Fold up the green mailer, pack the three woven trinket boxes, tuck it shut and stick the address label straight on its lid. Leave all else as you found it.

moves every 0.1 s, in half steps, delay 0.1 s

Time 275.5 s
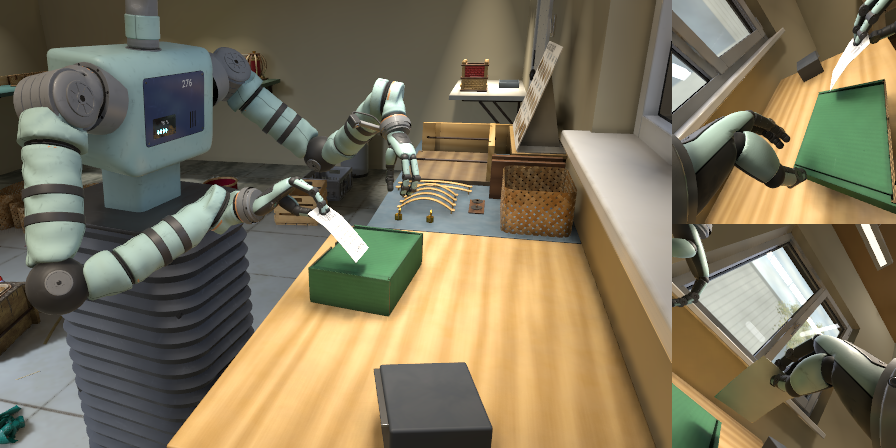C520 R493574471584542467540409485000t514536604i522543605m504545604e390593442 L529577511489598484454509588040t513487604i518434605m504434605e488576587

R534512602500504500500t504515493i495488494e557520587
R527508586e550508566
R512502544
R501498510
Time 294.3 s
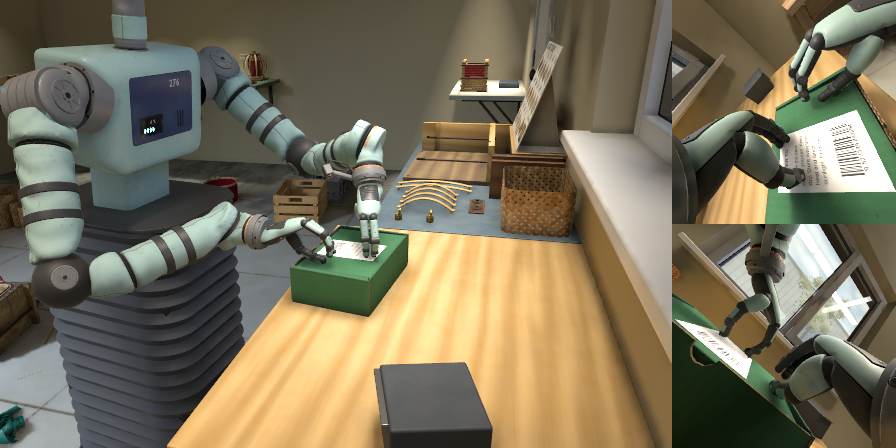C520 R493596473572564474558423473012t513529603i517554605m503554605e388593446 L511597485500600498491502600041t511487604i517434605m503432605e478574569

Rt500492502 L467502517t501500500
Rt499491502 L467502517m500501501
Rt499489502 L467502517
Rt499488502 L467504517m500503500
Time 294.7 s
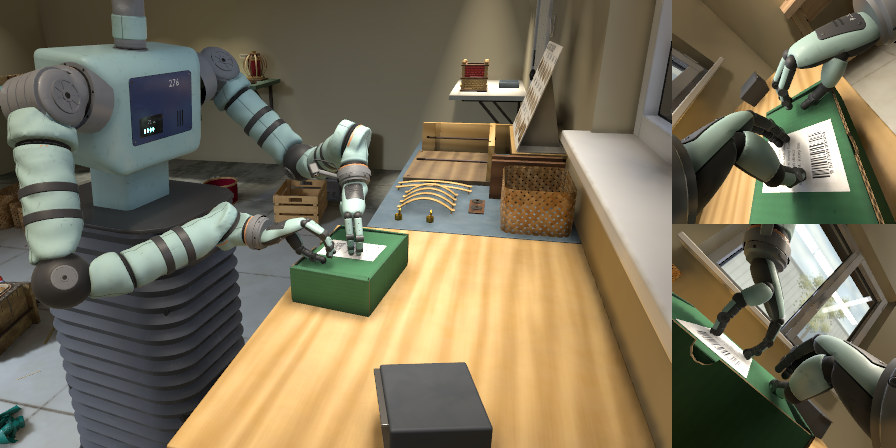C520 R493596473572564474558424473012t513530603i517554605m503554605e388593446 L504597488500600498491502600041t512487605i517434605m503431606e476578574

Rt499487502 L469504516
Rt499487502 L480504510m501503500
Rt499486502 L493506504m501503500
Rt499485503
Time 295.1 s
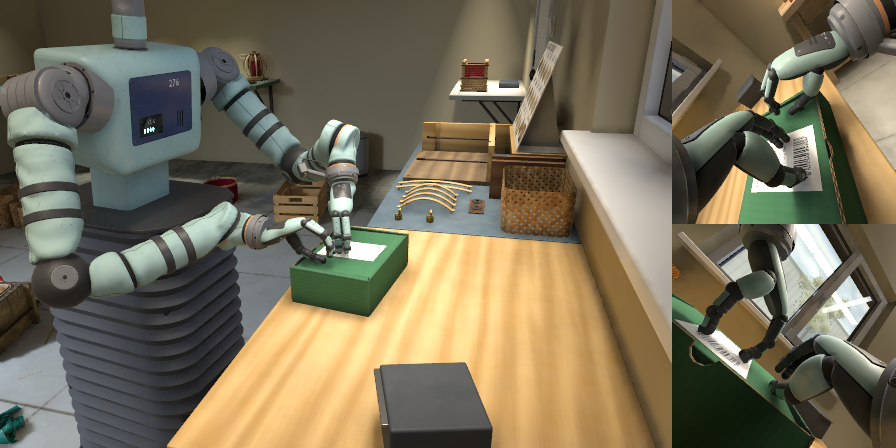C520 R493596473572564474558423473013t513529603i517554605m503554605e388592445 L500597490501600498491502600040t512487605i517434605m503433605e474581577

Rt499484503
Rt499483503 Lt501501500m501503500
Rt499482502
R500500500t499479502i501503500m500503500 L499498503t501504500i500497500m501500500
R500470500t499471500i501509500m500509500 L499462504t501511500i500492500m500493501
R497440497t499469499i500509500m500509500 L503426510500496500500t500511500i500491500m500489500
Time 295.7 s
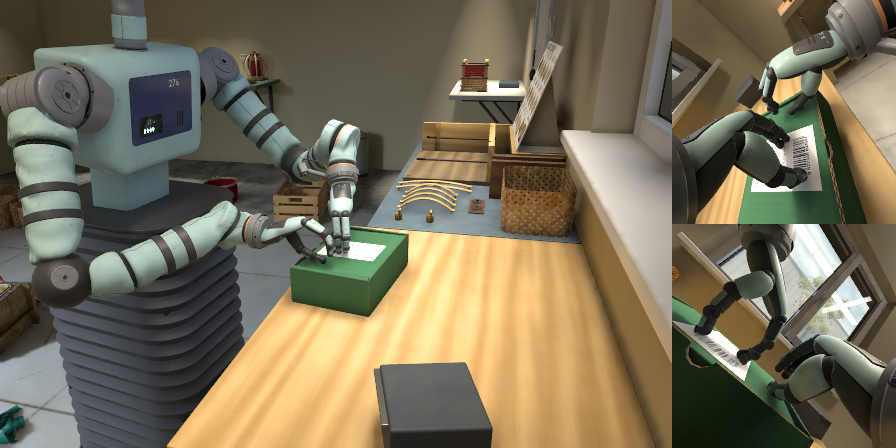C520 R493595473572564474558424473019t513524604i518555605m503556605e388592445 L499596490500600498491502600043t513489605i517433605m504434605e474580577

R483434480501498502500t499477498 L516426537497484503500t500507500m499491500
R468448460501498504500t500504500 L530446568494474508500
R460464446504498505500t500514500 L537462583492468509500
R455474437504498505500t500516500 L542470587492466509500e500504565
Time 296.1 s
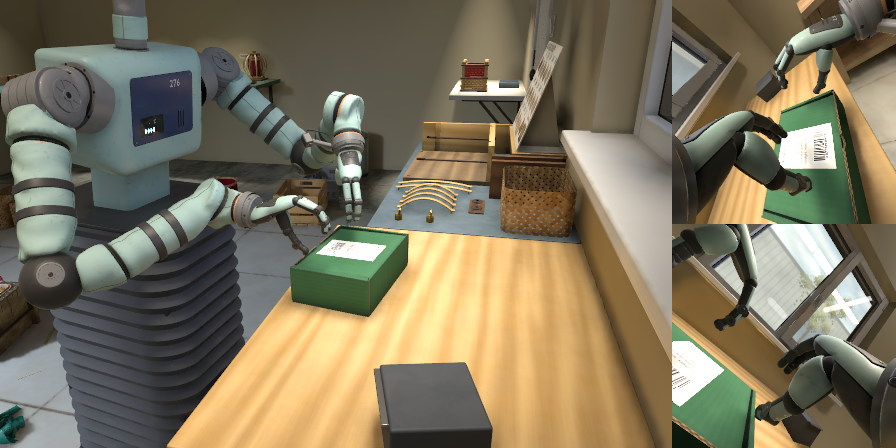C520 R488583466571566476561425472049t512502604i517563605m503563605e387589439 L504583500497600495477504597060t513497605i517425605m503424605e480576583

R454480435504498505500t500509500 L544472587492466509500e497504562
R457482438504498507500 L542472587492466509500e497500564
R473488462 L542474587492466509500e495496563
L540476580492468509500e495492556
